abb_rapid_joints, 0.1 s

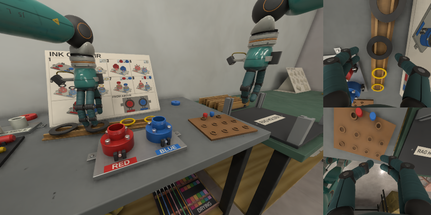R joints 77 100 -68 112 -83 81 -74, 399 -436 117, 2 -7 -100, 25 -96 7, 14, tips 0 -16 146, 12 15 147, -12 14 147. L joints 96 25 -72 53 -92 89 39, 582 35 61, -2 0 -100, 99 -16 -2, 83, tips 0 51 146, 12 -49 147, -12 -49 146. Torso joints 468. Base. Head -23 20. Camera 193 -37 208, 86 -37 -34, -40 -92 0
T_ROB_R: MoveAbsJ [76.8,100.2,-68.0,111.6,-83.3,81.1,-73.8], vmax, fine, tool0;
T_ROB_R: g_MoveTo 14.0;
T_ROB_R: Set_thumb [0.0,-16.5,145.6];
T_ROB_R: Set_index [11.5,14.9,147.0];
T_ROB_R: Set_middle [-11.5,14.3,146.6];
T_ROB_L: MoveAbsJ [96.3,24.6,-72.3,53.2,-92.4,88.6,39.0], vmax, fine, tool0;
T_ROB_L: g_MoveTo 82.6;
T_ROB_L: Set_thumb [0.0,50.6,145.6];
T_ROB_L: Set_index [11.5,-49.2,146.5];
T_ROB_L: Set_middle [-11.5,-49.2,146.4];
Set_torso [467.7];
Set_base [0.0,0.0,0.0];
Set_head [-23.4,20.0];

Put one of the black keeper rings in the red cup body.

T_ROB_R: MoveAbsJ [76.9,100.1,-68.0,111.7,-83.5,81.2,-73.6], vmax, fine, tool0;
T_ROB_R: Set_thumb [0.0,-16.1,145.8];
T_ROB_R: Set_index [11.5,15.2,147.2];
T_ROB_R: Set_middle [-11.5,14.6,146.8];
T_ROB_L: MoveAbsJ [96.2,24.3,-72.3,52.6,-92.5,88.4,38.7], vmax, fine, tool0;
T_ROB_L: g_MoveTo 83.2;
T_ROB_L: Set_thumb [0.0,50.8,145.6];
T_ROB_L: Set_index [11.5,-50.1,146.2];
T_ROB_L: Set_middle [-11.5,-49.5,146.3];
Set_base [0.1,0.0,0.0];
Set_head [-23.3,20.0];
